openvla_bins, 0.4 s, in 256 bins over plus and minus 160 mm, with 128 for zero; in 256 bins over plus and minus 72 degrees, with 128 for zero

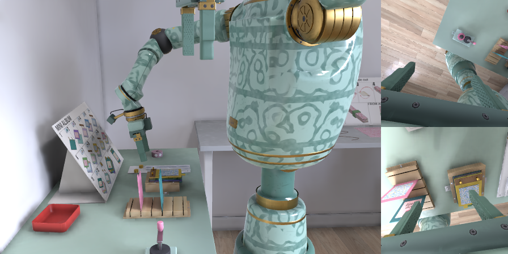R -154 87 1231, 21 95 25, -4 -25 97, 92. L 11 -131 625, 1 97 25, -24 -24 94, 110. Base. Camera 1321, -1 -97 -25

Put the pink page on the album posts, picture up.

122 141 63 128 131 114 229 128 128 128 128 128 128 255 128 128 128
